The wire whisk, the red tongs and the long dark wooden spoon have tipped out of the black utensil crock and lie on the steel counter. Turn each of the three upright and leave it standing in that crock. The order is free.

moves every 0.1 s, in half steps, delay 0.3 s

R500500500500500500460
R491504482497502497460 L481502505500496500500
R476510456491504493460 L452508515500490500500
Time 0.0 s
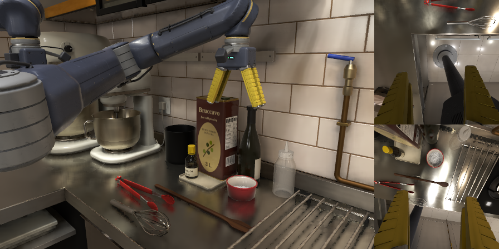C514 R532534438500600500579500438110e452505450 L399534429500600500579500439110e319476460

R461508434485504489460 L423512522500486500500
R454504417480504487460 L405514527500482500500
R453496409478504487464 L398514529500480500500
R453486407478504487500 L396514530500480500500
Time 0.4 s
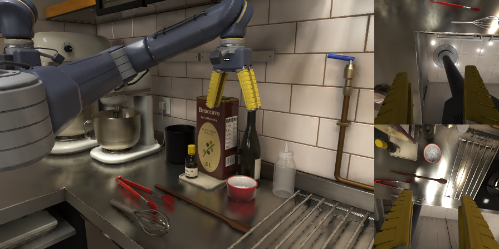C514 R528536432504600495578494437093e449508450 L392535431500600500582500443110e313476460

R455474408475504486500 L398514529501480502500
R456464410473504487500 L398516529499480503500
R459454413474504489500 L398516529499480503500
R463444418472504489500e480496499 L398514529501480502500
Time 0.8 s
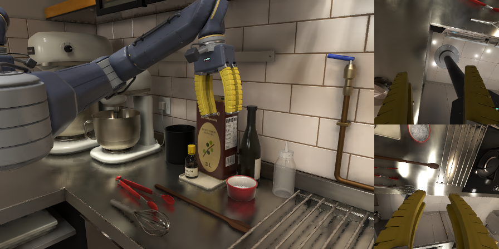C514 R518534412514597481574476437051e440515451 L370538437501600500589499455110e288481457

R466436423471506492500 L403512527501480502500
R465428428469506493500 L411512526501482502500
R467424433470506495500 L427510522501486502500
R465420439469508497500 L440508517501488502500
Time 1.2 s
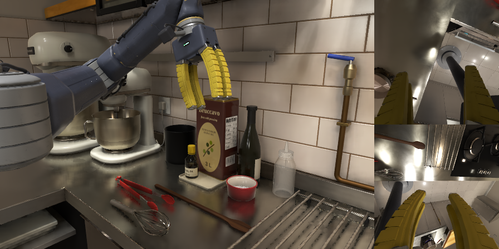C514 R510523393522590463570458441051e434517451 L347542444501600500595499470110e263486448

R461416444467512498500e520506501 L462504513501492502500
R458414452467512498500e522512502 L485502506
R452416461466514501500e509504501
R444414466465518503500e518512502
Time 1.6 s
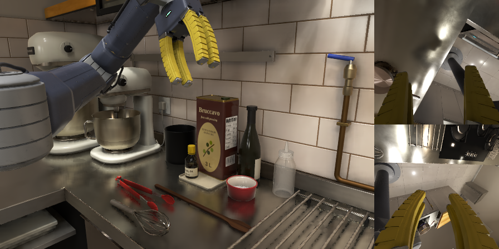C514 R501504378523577441564442449051e434514451 L331544448501600499598499480110e246492436

R437418477465520505500e524522501
R435428489467522504500
R428438498472526505500
R422448505474530506500
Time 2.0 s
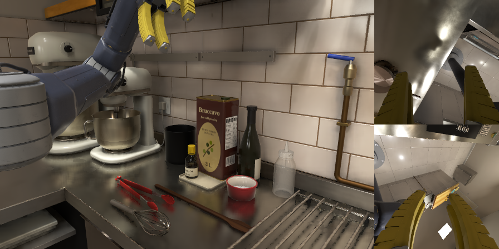C514 R490488371516563424560433457051e436515451 L331544449500600500598500480110e246492436

R421462512478532504500
R417474520483534505500e526538501
R415490525488536503500e530542499
R418508528494538500500e514538499
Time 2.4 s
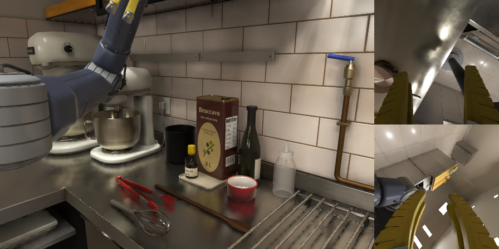C514 R474475371498547412554426460051e437518452 L331544449500600500598500480110e246491436

R417524530499540498500e504536499
R423540533503540497500e501538497
R430554536507538495500
R438566539510538492500e531558492
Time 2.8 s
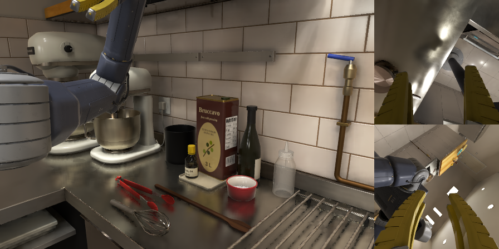C514 R456475376475541412543423452051e439526451 L331544449500600500598500480110e246491436

R448576542513536490500e553566488
R461586543517534489500e562570482
R469588542517530489500e600576471
R479588540516528487500e649578452
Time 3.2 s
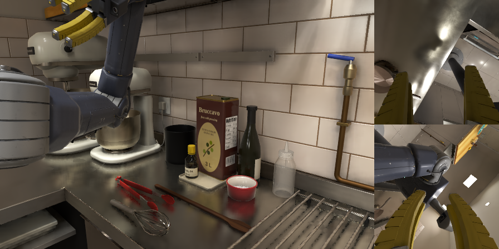C514 R440490385454548426522425437051e444541450 L331544449500600500598500480110e246491436

R491590542518526486500e665570437
R494592545521526487500
R499596548521526487500
R508596548521526487500
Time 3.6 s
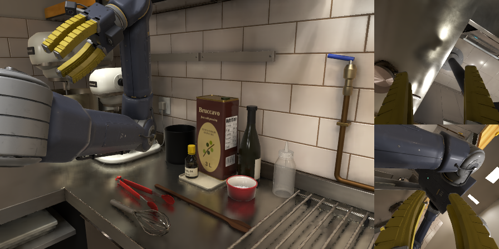C514 R435507393446560440504431428051e461555444 L331544449500600500598500480110e246491436

R515594548521526487500e650512389
R520594550520526486500e643494382
R526594550520524486500e627480381
R530592548522524485500e596486394
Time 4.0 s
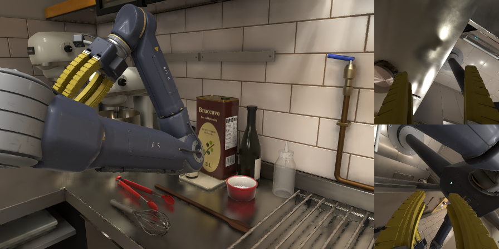C514 R435530405444573461482444419051e503565419 L331544449500600500598500480110e246491436

R535590546522526485500e567500407
R541588544521526483500e552508413
R547588542521524483500e544508416
R551588536521524481500e539510414
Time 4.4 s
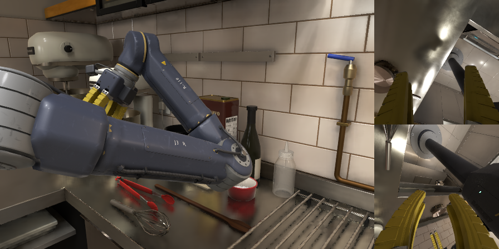C514 R440548414447582479465457417051e521563401 L331544449500600500598500480110e246492436

R555588530521524481500e535510413
R557588525521522481500e530510411
R555590519521520481500e523514411
R551592514519520482500e517518412
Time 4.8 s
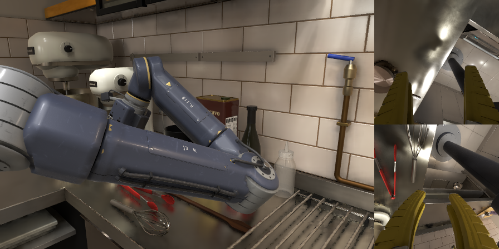C514 R452570423458591502445476420051e532566378 L331544449500600500598500480110e246492436

R542590507518516485500e509520419
R526586505515510488500e500526434
R510576503510506492500
R496562501507504495500
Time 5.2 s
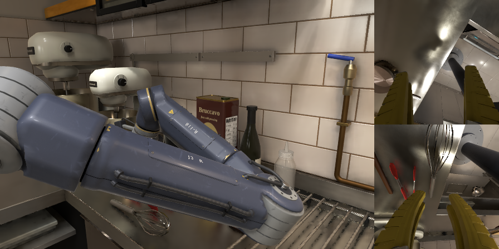C514 R461588426469593517434492426051e535569364 L331544449500600500598500480110e246492436

R492544501
R494520500
hold
hold
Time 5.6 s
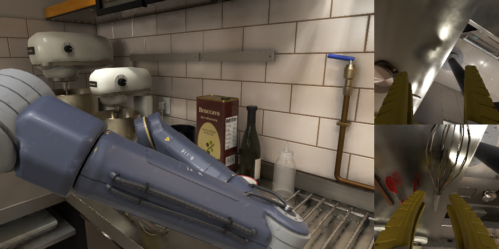C514 R462603426474593524431499428051e534575353 L331544449500600500598500480110e246491436

hold
R501502502500500500489
R498508501
R498512501
R498510501
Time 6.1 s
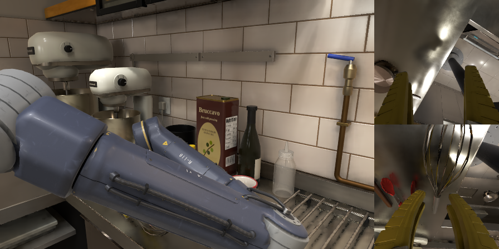C514 R462604426474593525431500428051e533576353 L331544449500600500598500480110e246491436

R496510501
R497510503
R497512503
R496512501
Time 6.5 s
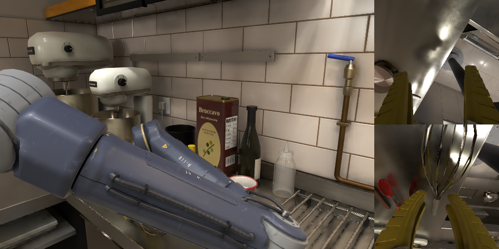C514 R461606426474593525431500428042e533577352 L331544449500600500598500480110e246491436

R496510501
R497510503
R497510503500498500500
R497510503
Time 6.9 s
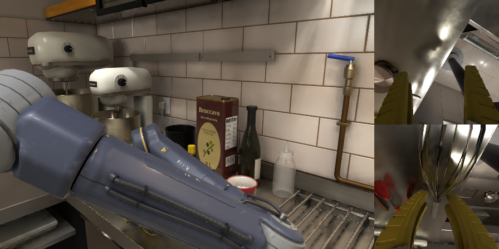C514 R460609427474593525431500428041e532579352 L331544449500600500598500480110e246491436

R497510503
R496510501
R498510501
R500500500
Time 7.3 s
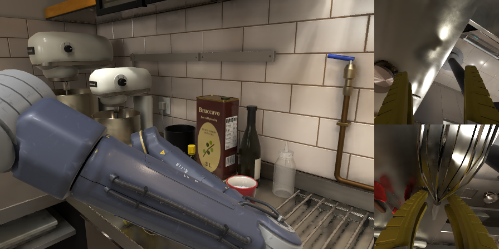C514 R460611428474593524431500427041e531580352 L331544449500600500598500480110e246491436

R498500501
hold
hold
hold
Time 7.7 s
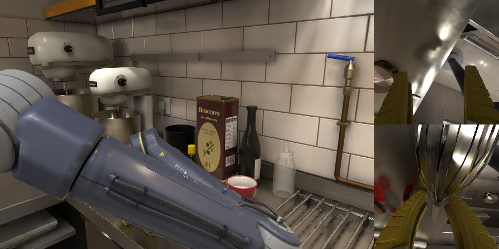C514 R459612428474593524431500427041e531581353 L331544449500600500598500480110e246491436

hold
R501500502500500500460
R499498503
hold
R500498500
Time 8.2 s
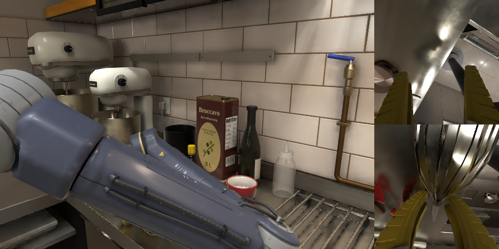C514 R459612428474593524431500427041e531581353 L331544449500600500598500480110e246491436

hold
hold
hold
hold
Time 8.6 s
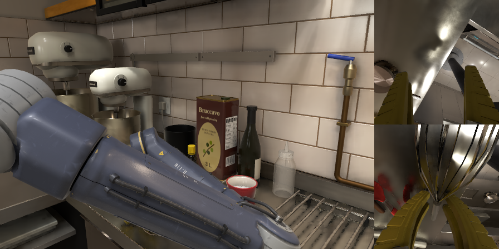C514 R459612428474593524431500427019e531581353 L331544449500600500598500480110e246491436

hold
R500478504497498499500
R497452510496494495500
R497436520492488490500e501472579
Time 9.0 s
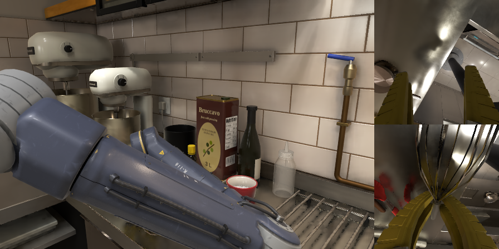C514 R459611428474593525431500427012e531580353 L331544448500600500598500480110e246491436

R498434529489484487500e496464598
R499438537487480484500
R502442544486478482500
R508444553486476482500
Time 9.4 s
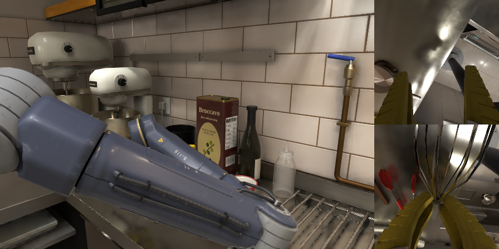C514 R459601431477595519436500423011e532574368 L331544448500600500598500480110e246491436

R512446564487476479500
R519446570489474477500
R524446577489474477500
R530448581490474476500
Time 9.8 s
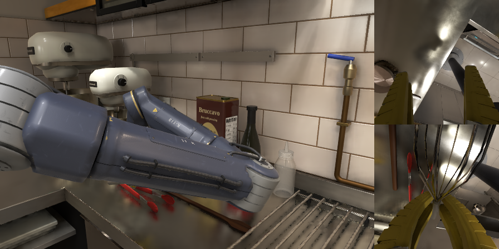C514 R460590440487599508448500414011e531563386 L331544449500600500598500480110e246491436

R530452583492474475500
R530456583495474476500e473394556
R531458584497474475500e468384549
R531456584499472475500e462382545
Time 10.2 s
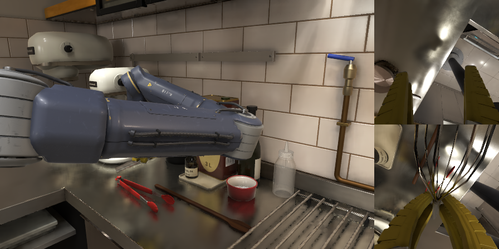C514 R466577459506600497469499405011e525536408 L331544449500600500598500480110e246491436

R528456583499472475500e454390542
R528456583501472474500
R525458587501472476500
R524458589503472475500
